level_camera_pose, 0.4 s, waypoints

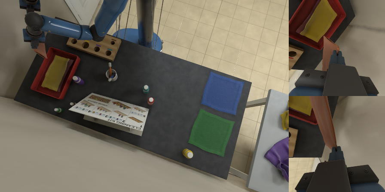R -676 902 647, -53 84 -13, -82 -54 -19, 5. L -629 901 453, -53 84 -13, -82 -54 -19, 5. Base. Camera 1188, 0 98 18, 100 0 0
R331726412447584487418446481005 L343725363447584487418446481005 B500500500

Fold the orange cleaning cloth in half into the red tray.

R331729412447584488418446481000 L343728363447584487418446481000
